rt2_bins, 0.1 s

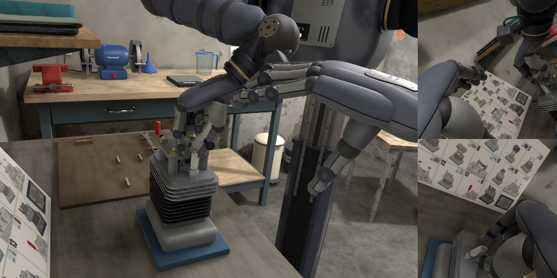R 527 8 1070, 5 -4 -100, 71 -71 6, 3, tips 13 34 123, 16 59 124, 6 45 63, -10 43 56, -22 42 51. L 594 196 1166, 3 -65 -76, -4 76 -65, 96, tips 15 12 123, 21 -106 124, 4 -107 125, -13 -107 121, -28 -103 103. Base. Camera 895 335 1286, -72 -58 -36, -65 76 7

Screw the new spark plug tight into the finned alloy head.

0 128 128 128 128 128 146 240 128 128 128 128 128 128 128 128 128 128 128 128 128 128 128 128 128 128 128 128 128 0 128 128 128 128 128 128 128 128 128 128 128 128 128 128 128 128 128 128
